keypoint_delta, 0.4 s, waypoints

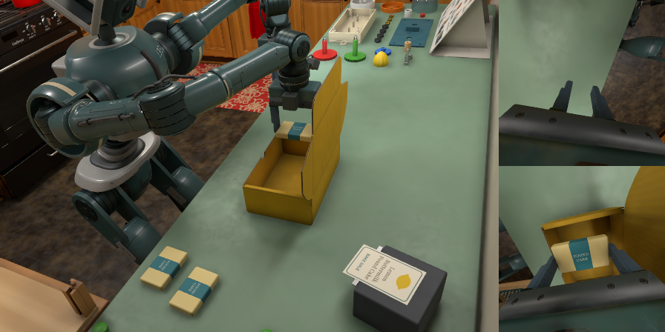R 47 553 850, 0 100 -1, 92 0 -38, 92. L 28 539 1106, 0 100 -1, -91 1 43, 35. Base. Camera 675, -8 61 79, 99 12 0

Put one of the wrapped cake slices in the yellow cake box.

R509505510506500498497499501 L500500499 B500499500
